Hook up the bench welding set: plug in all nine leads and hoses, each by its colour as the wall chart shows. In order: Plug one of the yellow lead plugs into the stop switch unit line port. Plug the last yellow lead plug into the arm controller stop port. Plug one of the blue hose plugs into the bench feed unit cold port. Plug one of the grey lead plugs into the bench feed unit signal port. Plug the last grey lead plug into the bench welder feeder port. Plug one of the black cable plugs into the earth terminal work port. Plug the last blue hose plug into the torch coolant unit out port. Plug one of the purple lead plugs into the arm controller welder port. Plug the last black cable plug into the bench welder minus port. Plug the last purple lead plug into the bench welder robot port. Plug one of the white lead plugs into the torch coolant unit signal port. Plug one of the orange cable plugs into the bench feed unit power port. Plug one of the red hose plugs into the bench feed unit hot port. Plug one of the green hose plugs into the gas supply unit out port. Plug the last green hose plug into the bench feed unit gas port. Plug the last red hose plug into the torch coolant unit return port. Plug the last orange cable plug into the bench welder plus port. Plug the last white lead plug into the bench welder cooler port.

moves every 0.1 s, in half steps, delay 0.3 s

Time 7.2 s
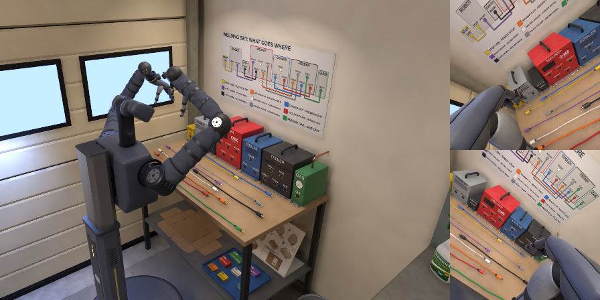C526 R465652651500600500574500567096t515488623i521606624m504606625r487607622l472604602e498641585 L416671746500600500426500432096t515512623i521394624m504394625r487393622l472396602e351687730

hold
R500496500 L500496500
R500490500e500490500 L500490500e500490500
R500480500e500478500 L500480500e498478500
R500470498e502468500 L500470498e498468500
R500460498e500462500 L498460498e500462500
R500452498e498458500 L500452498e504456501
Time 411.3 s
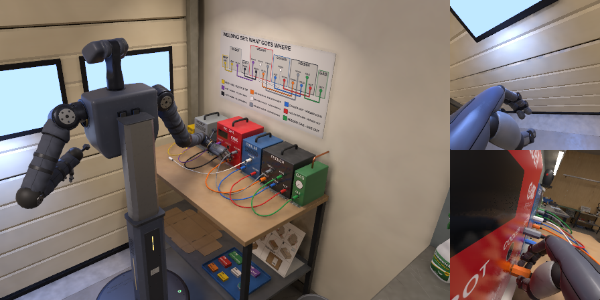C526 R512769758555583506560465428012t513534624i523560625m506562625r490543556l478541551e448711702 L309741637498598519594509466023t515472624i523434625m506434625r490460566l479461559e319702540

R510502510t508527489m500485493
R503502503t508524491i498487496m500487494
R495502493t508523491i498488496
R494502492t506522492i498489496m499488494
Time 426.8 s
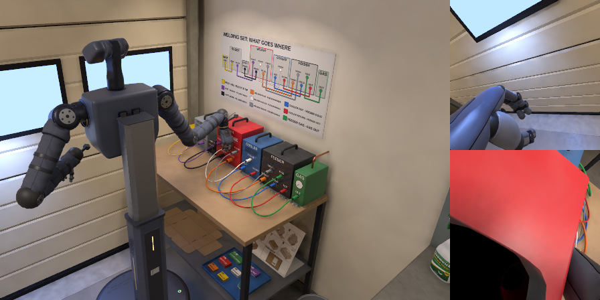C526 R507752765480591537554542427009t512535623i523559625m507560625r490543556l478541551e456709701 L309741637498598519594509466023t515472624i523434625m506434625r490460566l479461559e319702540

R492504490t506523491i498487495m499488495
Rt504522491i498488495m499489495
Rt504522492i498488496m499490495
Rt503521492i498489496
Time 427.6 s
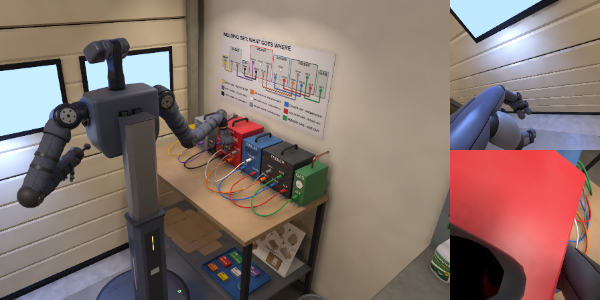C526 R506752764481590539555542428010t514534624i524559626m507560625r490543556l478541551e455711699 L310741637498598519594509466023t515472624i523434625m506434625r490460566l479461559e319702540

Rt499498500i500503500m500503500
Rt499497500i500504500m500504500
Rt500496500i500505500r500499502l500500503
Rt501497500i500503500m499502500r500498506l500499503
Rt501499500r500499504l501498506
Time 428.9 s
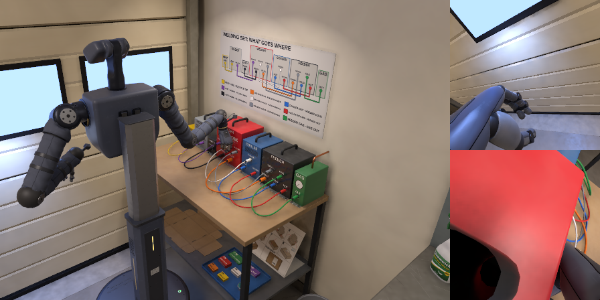C526 R506751763481590538554542427023t514528624i524566626m506566625r490541564l478539559e455711698 L310741637498598519594509466023t515472624i523434625m506434625r490460566l479461559e319702540

R458476449r500499501e479524456
R449484447
R465492465r500500501
hold
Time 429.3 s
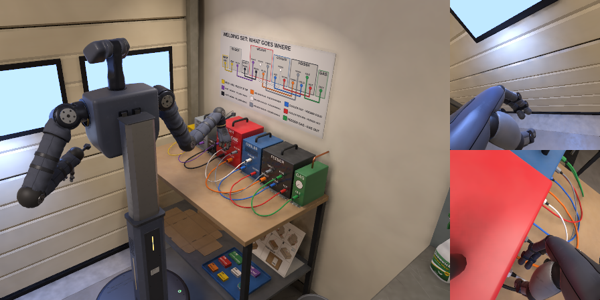C526 R500745755481590538555542427023t515528624i524566626m506566625r490540565l478539559e452715691 L310740637498598519594509466023t515472624i523434625m506434625r490460566l479461559e319702540

hold
R502502502
hold
hold
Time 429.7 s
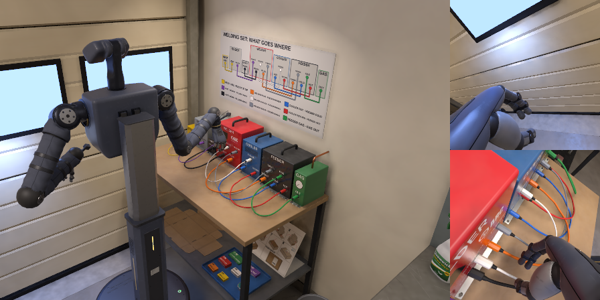C526 R496744751481590538555542427023t515528624i524566626m506566625r490540566l478539559e449717688 L310741637498598519594509466023t515472624i523434625m506434625r490460566l479461559e319702540

hold
R498498500
hold
hold
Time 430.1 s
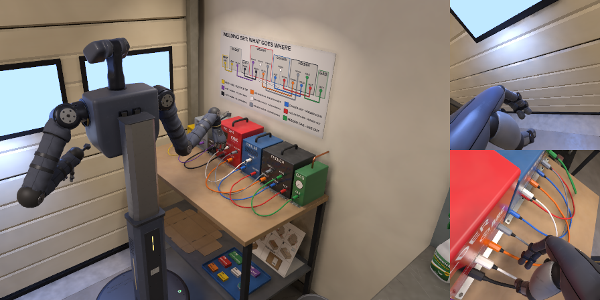C526 R496744751481590538554542427023t515528624i524566626m506566625r490540566l478539559e449717688 L310741637498598519594509466023t515472624i523434625m506434625r490460566l479461559e319702540

hold
hold
R478498491498484498500t500492500i500508500m500508500e475510494
R455498481495468495500t500483500i500517500m500517500e457516482
R445498481495464493500t500482500i500518500m500518500e462516469
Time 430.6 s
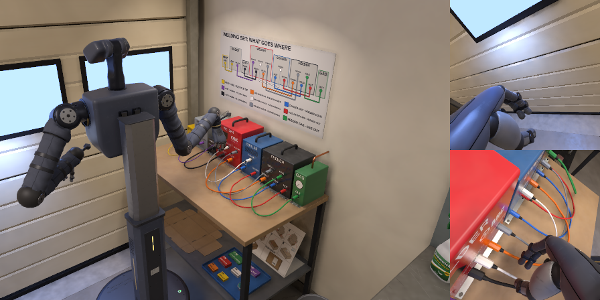C526 R496744751481590538554542427023t515528624i524566626m506566625r490540566l478539559e449717688 L310741637498598519594509466023t515472624i523434625m506434625r490460566l479461559e319702540

R445498481497464493500e474514459
R445498481497464495500
R444498483497464495500
R444498485497464493500
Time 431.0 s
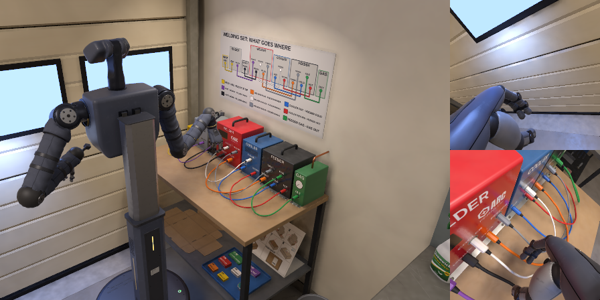C526 R486744747477592531571538440057t514511624i524583626m506583625r490540566l478539559e441721681 L310741637498598519594509466023t515472624i523434625m506434625r490460566l479461559e319702540

R442498487497462493500
R440498486497462493500
R440498486499464494500
R442498487499464494500e500502457
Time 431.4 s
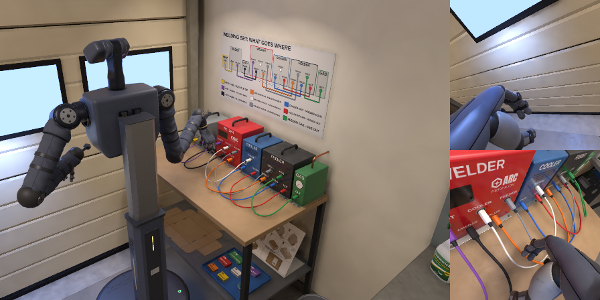C526 R473743743474594522586532462062t514508624i524585626m506586625r490540566l478539559e438723672 L310740637498598519594509466023t515472624i523434625m506434625r490460566l479461559e319702540

R442498487499464494500e504500458
R439498488501464494500e501498459
R439498488501464494500
R439498488501464494500
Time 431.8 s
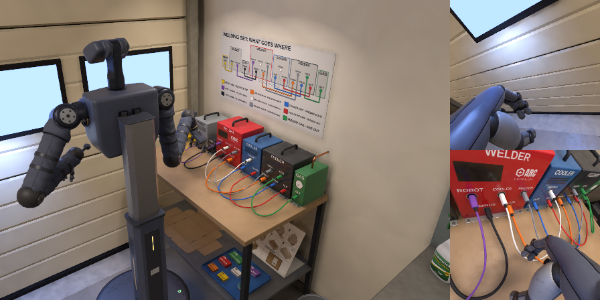C526 R460743740475596514596527487062t514508624i524585626m506586625r490540566l478539559e437723662 L310741637498598519594509466023t515472624i523434625m506434625r490460566l479461559e319702540

R439498488503464495500
R439498488503464495500e515494469
R439498488503464495500e541490474
R442500487503464495500e542490479
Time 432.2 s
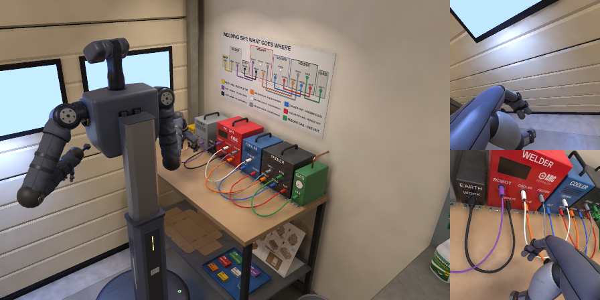C526 R448742737477597508597522511062t514508624i524585626m506586625r490540566l478539559e437722656 L310741637498598519594509466023t515472624i523434625m506434625r490460566l479461559e319702540

R442498487503464495500e542488487
R439498488505464495500e558486499
R439498488505462497500e569482512
R442498485505462497500e570480524
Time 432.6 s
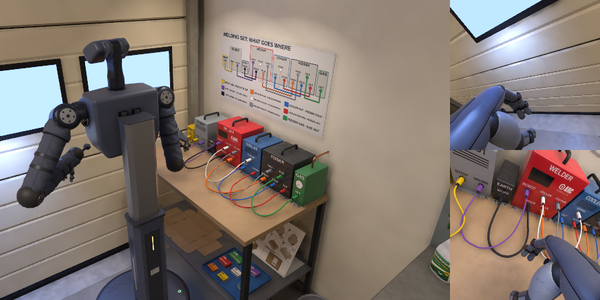C526 R435742734480598505591517538062t514508624i524585626m506586625r490540566l478539559e443721650 L310741637498598519594509466023t515472624i523434625m506434625r490460566l479461559e319702540

R444498485505464497500e554482525
R444498483505464497500e529490515
R442498483505464497500e513494505
R443498481507464497500e501498494
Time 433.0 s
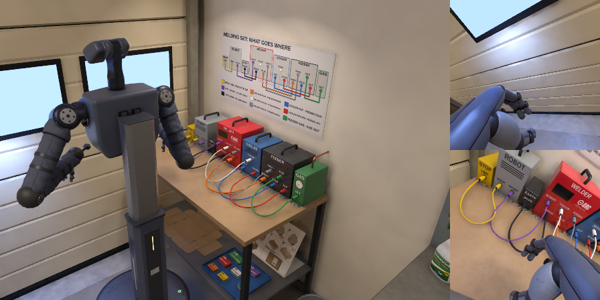C526 R420742731483599503575511565062t514508624i524585626m506586625r490540566l478539559e459716654 L310741637498598519594509466023t515472624i523434625m506434625r490460566l479461559e319702540

R443498481506464499500
R447498480506464499500
R450498478506462499500
R456498469506462499500
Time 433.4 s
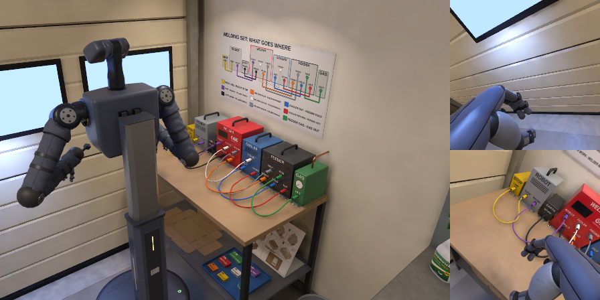C526 R407741727485599503554506584062t514508624i524585626m506586625r490540566l478539559e461715654 L310741637498598519594509466023t515472624i523434625m506434625r490460566l479461559e319702540

R461498462508464500500
R470498454508464502500
R475498447506464501500e546472494
R478498444506464501500e548470499
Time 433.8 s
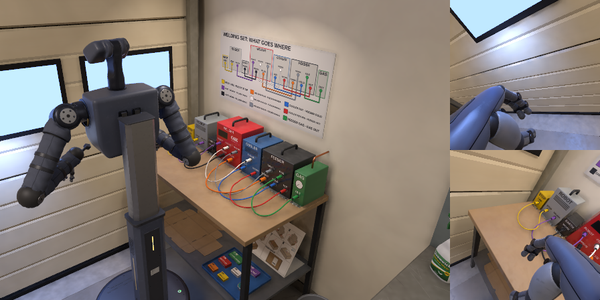C526 R397741721486599504529500596062t514508624i524585626m506586625r490540566l478539559e465713654 L310741637498598519594509466023t515472624i523434625m506434625r490460566l479461559e319702540

R478498446508464502500e543470500
R472500451507464504500
R471500458505466503500
R481500475502478500500
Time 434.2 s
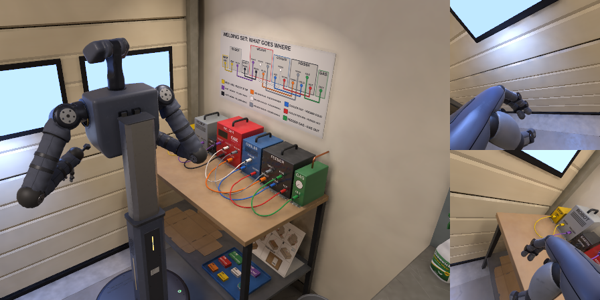C526 R392740711484599505505496600062t514508624i524585626m506586625r490540566l478539559e472709653 L310741637498598519594509466023t515472624i523434625m506434625r490460566l479461559e319702540

hold
R498500502
R500500502
hold
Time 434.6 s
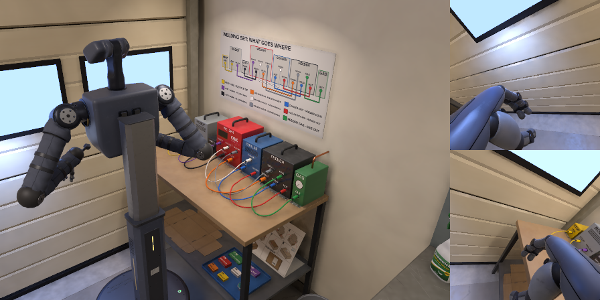C526 R386740702482598505481491598062t514508624i524585626m506586625r490540566l478539559e478705655 L310741637498598519594509466023t515472624i523434625m506434625r490460566l479461559e319702540

hold
hold
R502500500
hold
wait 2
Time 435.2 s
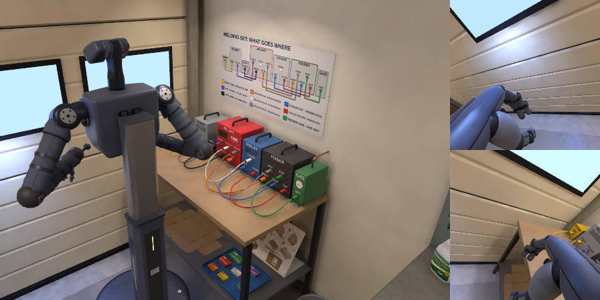C526 R386740702482598505481492598062t514508624i524585626m506586625r490540566l478539559e477705655 L310741637498598519594509466023t515472624i523434625m506434625r490460566l479461559e319702540

hold
hold
hold
hold
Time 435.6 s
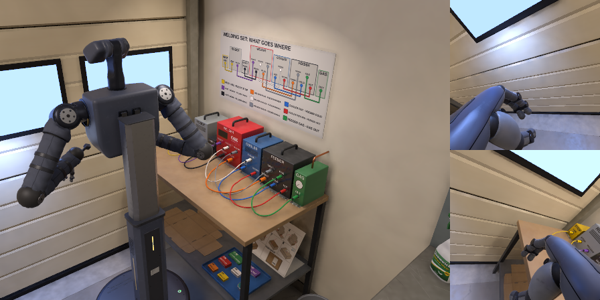C526 R386740702482598505481492598062t514508624i524585626m506586625r490540566l478539559e478705655 L310741637498598519594509466023t515472624i523434625m506434625r490460566l479461559e319702540

hold
hold
hold
hold
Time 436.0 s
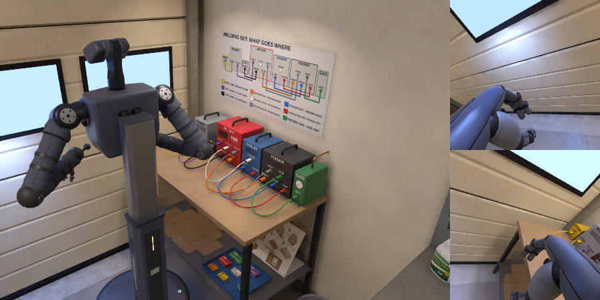C526 R386740702482598505481492598062t514508624i524585626m506586625r490540566l478539559e478705655 L310741637498598519594509466023t515472624i523434625m506434625r490460566l479461559e319702540

done
